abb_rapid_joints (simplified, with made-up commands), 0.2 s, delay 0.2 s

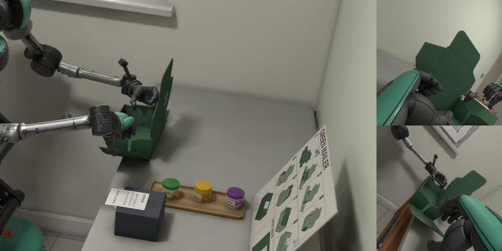R joints 59 49 -33 74 113 -86 -77, 556 -253 128, 12 33 -94, 2 94 34, 48, tips 15 16 124, 21 78 125, 4 78 125, -12 79 122, -27 81 110. L joints 26 31 -20 82 133 -45 -27, 567 105 87, -3 -99 -12, -93 7 -35, 45, tips 20 -20 124, 21 -80 125, 4 -80 125, -10 -83 121, -27 -84 109. Torso joints 221. Base. Camera 841 -1755 975, -6 89 -45, 99 12 11
T_ROB_R: MoveAbsJ [59.0,49.4,-32.6,73.6,112.7,-86.2,-76.7], v10, fine, tool0;
T_ROB_R: g_MoveTo 47.5;
T_ROB_R: Set_thumb [14.6,15.9,124.4];
T_ROB_R: Set_index [21.3,78.4,125.5];
T_ROB_R: Set_middle [3.8,78.4,125.5];
T_ROB_R: Set_ring [-12.3,78.8,121.7];
T_ROB_R: Set_little [-27.4,81.1,109.7];
T_ROB_L: MoveAbsJ [26.4,30.7,-19.7,82.1,132.6,-45.0,-26.5], v10, fine, tool0;
T_ROB_L: g_MoveTo 44.8;
T_ROB_L: Set_thumb [20.4,-20.0,123.9];
T_ROB_L: Set_index [20.8,-79.5,125.2];
T_ROB_L: Set_middle [4.2,-80.1,125.3];
T_ROB_L: Set_ring [-9.8,-82.9,121.4];
T_ROB_L: Set_little [-27.1,-83.5,109.1];
Set_torso [221.3];
Set_base [0.0,0.0,0.0];

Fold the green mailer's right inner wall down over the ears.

T_ROB_R: MoveAbsJ [61.8,45.9,-33.9,57.4,113.2,-95.2,-83.9], v400, fine, tool0;
T_ROB_R: g_MoveTo 49.5;
T_ROB_R: Set_thumb [15.4,14.7,124.4];
T_ROB_R: Set_index [21.2,78.7,125.5];
T_ROB_R: Set_middle [3.8,78.7,125.4];
T_ROB_R: Set_ring [-12.2,79.2,121.7];
T_ROB_R: Set_little [-27.3,81.3,109.6];
T_ROB_L: MoveAbsJ [26.3,30.5,-20.0,81.2,132.5,-45.2,-26.6], v40, fine, tool0;
T_ROB_L: g_MoveTo 50.8;
T_ROB_L: Set_thumb [15.0,-13.9,124.1];
T_ROB_L: Set_index [20.7,-79.6,125.1];
T_ROB_L: Set_middle [4.2,-80.3,125.3];
T_ROB_L: Set_ring [-12.4,-81.3,121.5];
T_ROB_L: Set_little [-28.1,-83.1,109.2];
Set_base [0.0,-0.1,0.0];
